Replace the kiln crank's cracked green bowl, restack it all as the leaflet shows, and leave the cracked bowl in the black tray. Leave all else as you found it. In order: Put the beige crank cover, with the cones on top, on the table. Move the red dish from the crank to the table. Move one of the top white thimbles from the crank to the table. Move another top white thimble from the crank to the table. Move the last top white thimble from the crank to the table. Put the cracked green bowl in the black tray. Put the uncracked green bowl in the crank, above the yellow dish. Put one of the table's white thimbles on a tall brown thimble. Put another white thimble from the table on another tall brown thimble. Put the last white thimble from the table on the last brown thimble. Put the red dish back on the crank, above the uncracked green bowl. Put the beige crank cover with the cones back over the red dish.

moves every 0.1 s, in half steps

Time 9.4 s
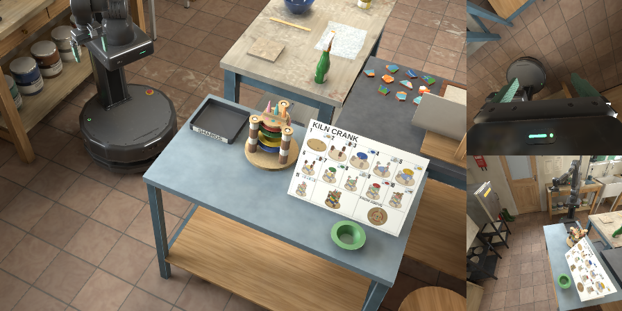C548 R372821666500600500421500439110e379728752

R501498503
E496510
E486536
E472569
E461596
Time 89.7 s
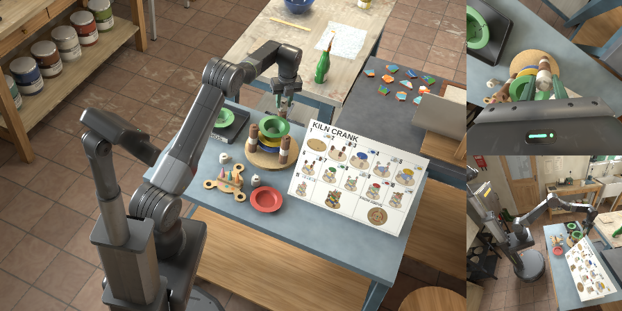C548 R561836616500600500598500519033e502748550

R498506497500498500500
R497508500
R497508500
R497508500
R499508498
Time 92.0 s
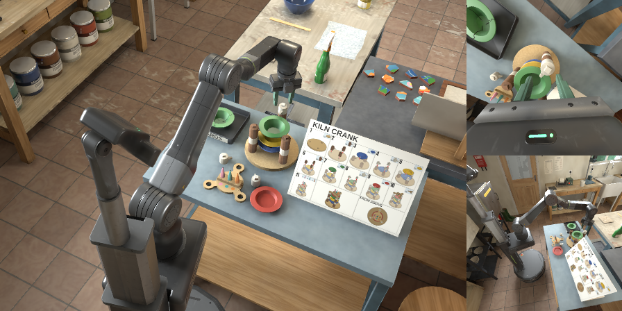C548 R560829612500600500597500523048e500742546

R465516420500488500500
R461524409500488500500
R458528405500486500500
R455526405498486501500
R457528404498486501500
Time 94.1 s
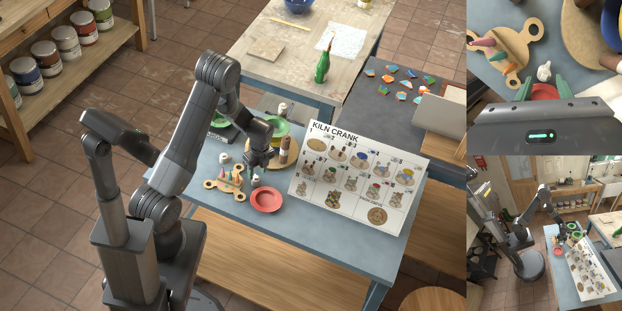C548 R536868556500600500583500555048e499729533

R499536498
R498534497
R499526498
R499518498
R499508498
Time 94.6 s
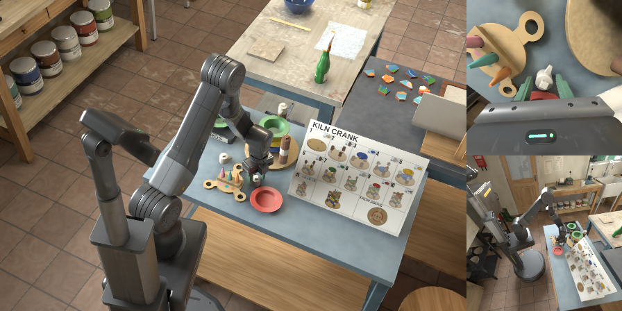C548 R536877556500600501583500556048e502734537

hold
hold
R497500500500500500460
R497500500500500500460
R499498498500500500460
hold
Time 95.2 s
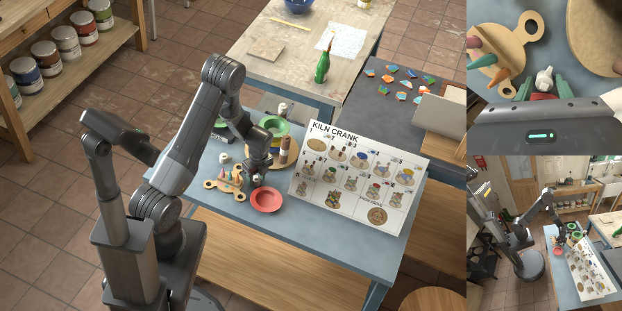C548 R536878556500600501583500556048e502735538

hold
R499498498500500500490
R497498500500500500490
R497498500499500498490
hold
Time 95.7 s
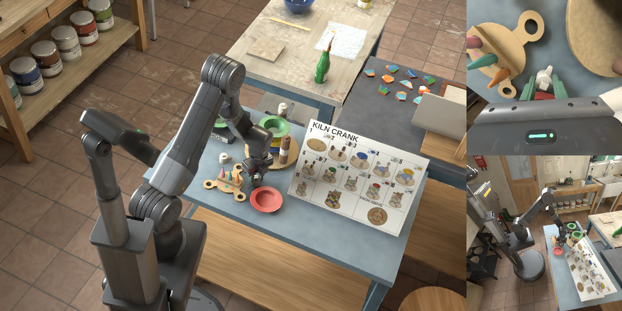C548 R535878556500600500583500556033e502735538

hold
hold
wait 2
R499480498
R501460502500498500500
R512438511500492500500
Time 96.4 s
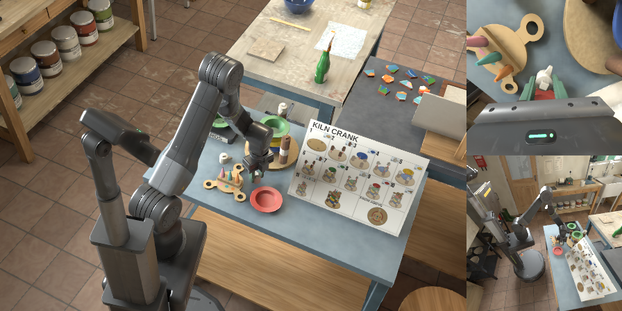C548 R536874556500600500582500557033e501732536

R525424521500486500500
R534416530500484500500
R536416533500482500500
R536418535500480500500
R536418535500480500500
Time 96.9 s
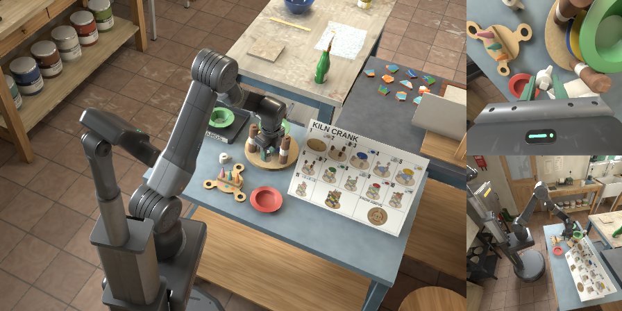C548 R545852564500600500572500569033e496723528

R537416534500480500500
R537420534500480500500
R541434539500480500500
R544452542500480500500
R542480540502484499500
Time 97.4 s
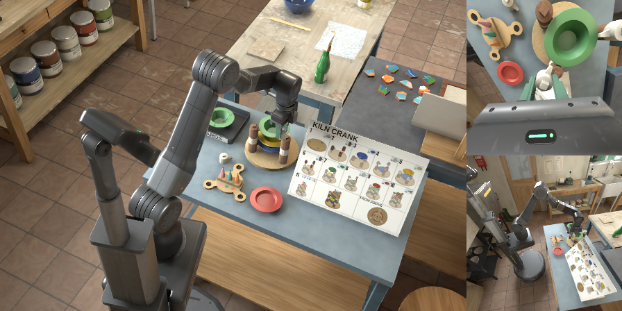C548 R558833576500600500556500583033e497723526

R536502533502488499500
R523514520
R509518508500498500500
R500512500
hold
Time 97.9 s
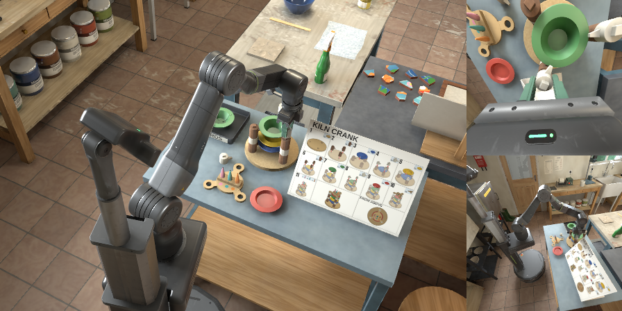C548 R562837580500600500553500585033e501728531

R497498500502500499500
R497498500
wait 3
R499500498
R499504498
R500508497500498500500
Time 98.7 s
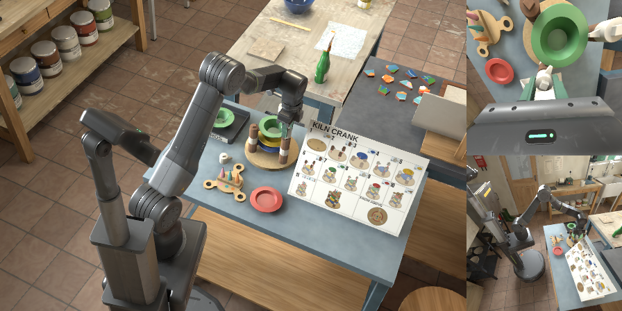C548 R562837581500600500553500585033e502728531

R499510498
R499510498
R497508500
R499508498
hold
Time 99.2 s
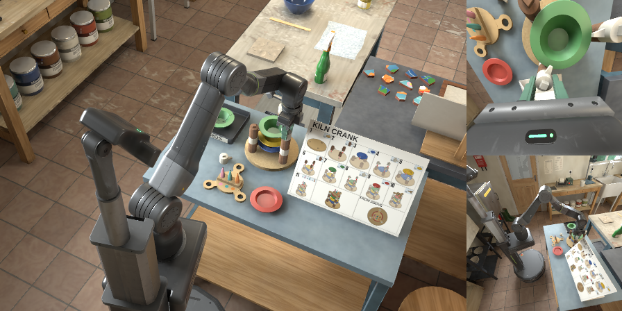C548 R563840581500600500552500586033e503730532

R498500497
hold
hold
R497498500500500500515
hold
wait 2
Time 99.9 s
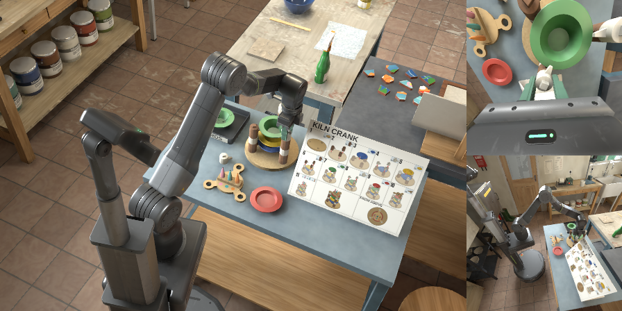C548 R562841580500600500552500586033e503730532

hold
hold
R499496498
R498478497
R498458497
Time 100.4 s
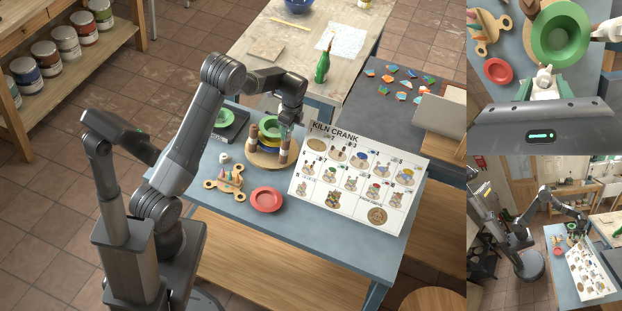C548 R562839580500600500552500586048e502729531

R495448497
R490448497
R472468494
R453494489500498500500
R431518483500496500500
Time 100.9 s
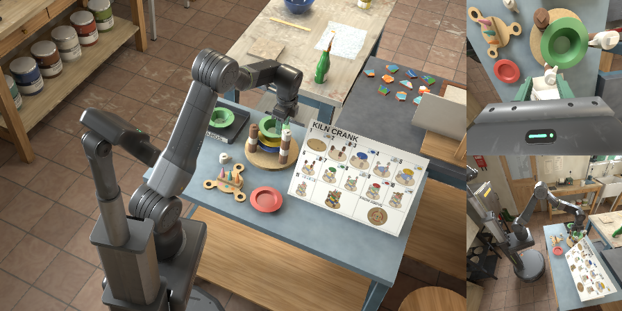C548 R555831579500600500551500586048e497723527

R415530480500496500500
R409538478500496500500
R410540480500496500500
R412544488500496500500
R412550496500496500500
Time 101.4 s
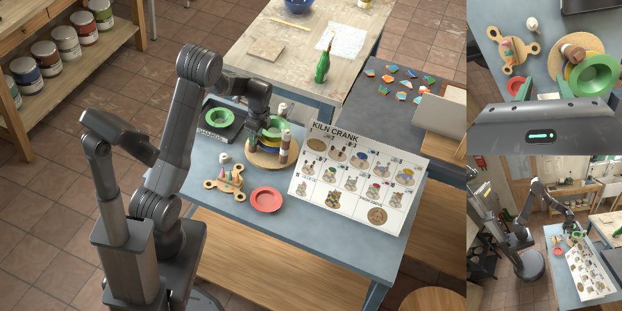C548 R531842575501600500548499588048e486718526

R417554505500496500500
R422558514500496500500
R426562523498496501500
R431564529501496502500
R440560527501496502500
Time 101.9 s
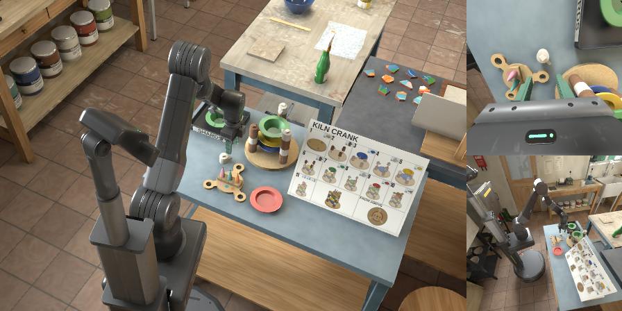C548 R512858580500600500545500589048e479723537

R449552520
R467540513500498500500
R484528505
R496514501
hold
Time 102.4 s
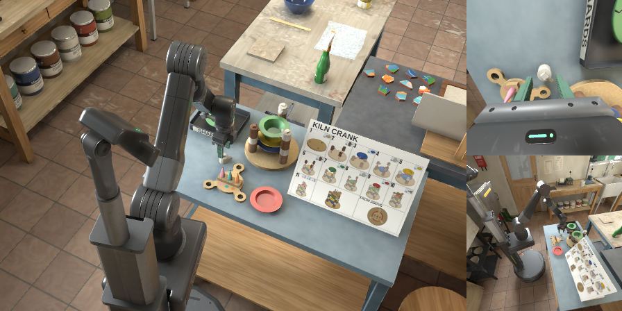C548 R505868583500600500543500590048e476729545

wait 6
R502500499
hold
hold
R499498498
R499500498
R499512498
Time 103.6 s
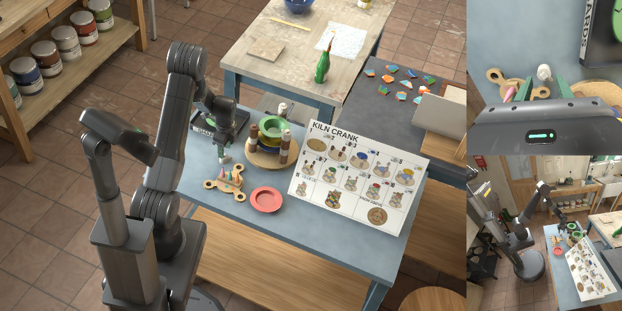C548 R505868583500600500543500590048e477730545

R499526498
R500534500
R500536497
R500530497
R499520498
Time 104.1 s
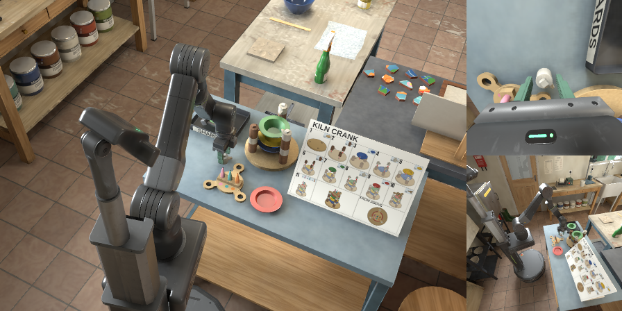C548 R505877583500600500543500590048e478736551

R500508500
R499502498
R499500498502500499460
R499498498500500500460
R499498498500500500460
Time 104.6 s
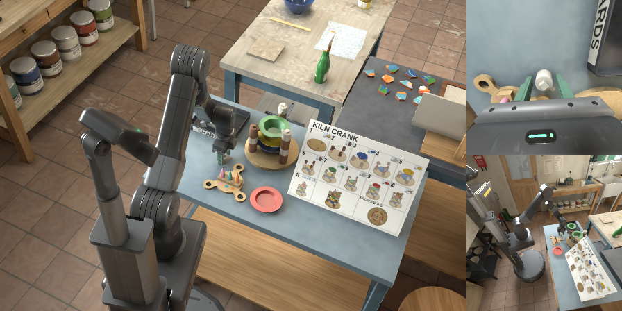C548 R505878583500600500543500590048e478736551

hold
R499498498500500500465
hold
hold
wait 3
R500478497
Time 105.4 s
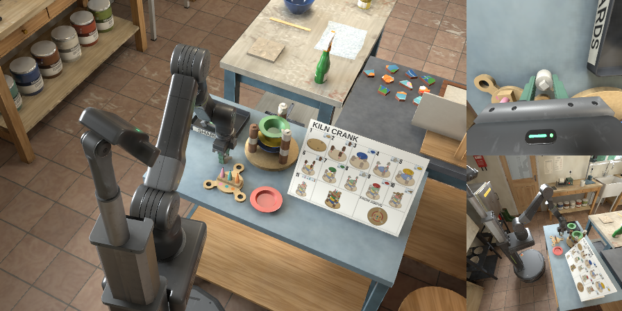C548 R505878583500600500543500590033e478736551

R505452496
R521428494
R538412490
R548404490
R551404490
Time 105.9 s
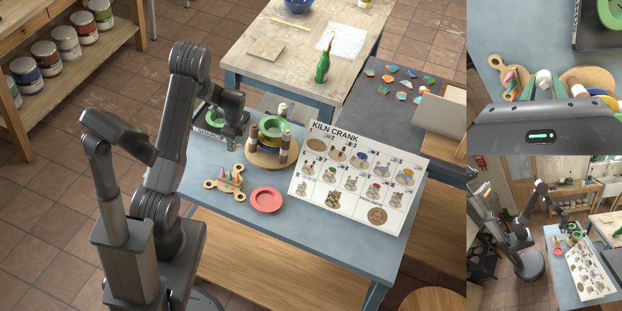C548 R514856581500600500543500590033e479724539

R552408495
R553412506
R555424528
R554440549
R543462555
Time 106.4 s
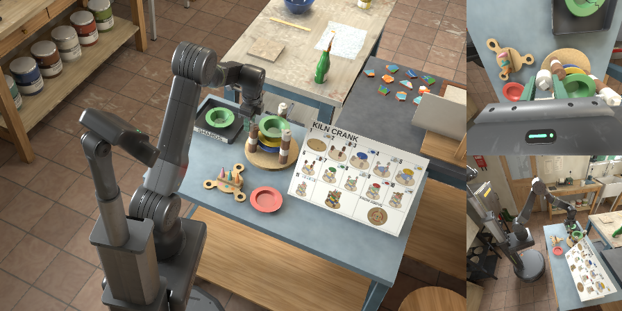C548 R529836589500600500543500590033e483720531

R533480548
R520500528
R507512512
R500512503
hold
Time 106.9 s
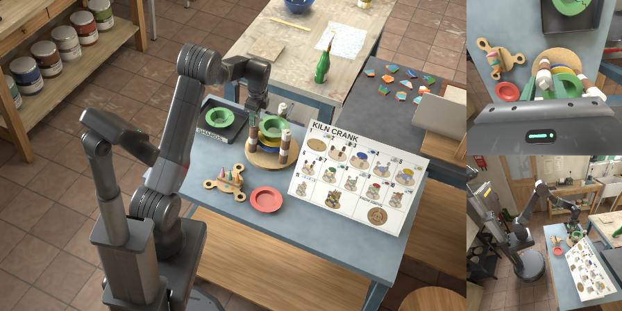C548 R533837595500600500543500590033e486724535

R499498498
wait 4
R499500498
R500506497
R502508499
R502510499
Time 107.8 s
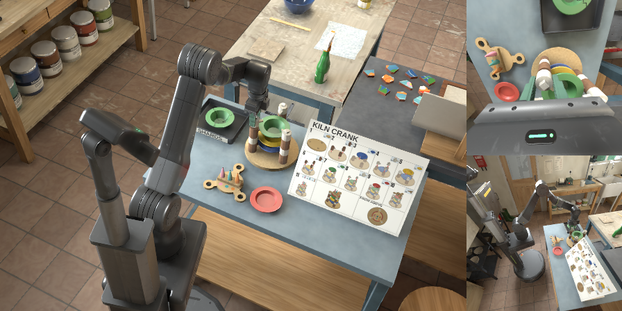C548 R533838595500600500543500590033e486725536

R499510498
R498510497
R499508498
R499504498
hold
